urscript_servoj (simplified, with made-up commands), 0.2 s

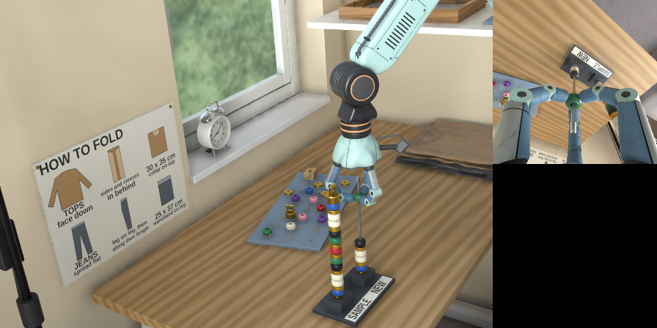R joints -47 22 112 -8 42 -40, 294 330 202, 0 -1 -100, -5 100 -1, 19, tips 0 -19 132, 15 8 132, -15 8 132. Torso joints 283. Base. Camera -259 1373 817, 57 -72 -40, -80 -59 -10
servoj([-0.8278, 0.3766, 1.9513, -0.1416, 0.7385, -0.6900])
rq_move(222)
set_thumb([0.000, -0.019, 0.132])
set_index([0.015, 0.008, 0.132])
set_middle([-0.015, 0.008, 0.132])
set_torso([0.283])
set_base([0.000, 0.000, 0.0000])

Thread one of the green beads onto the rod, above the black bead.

servoj([-0.8304, 0.3535, 1.9435, -0.1373, 0.7681, -0.6937])
rq_move(218)
set_thumb([0.000, -0.021, 0.132])
set_index([0.017, 0.008, 0.132])
set_middle([-0.017, 0.009, 0.132])
set_base([0.000, 0.000, -0.0001])
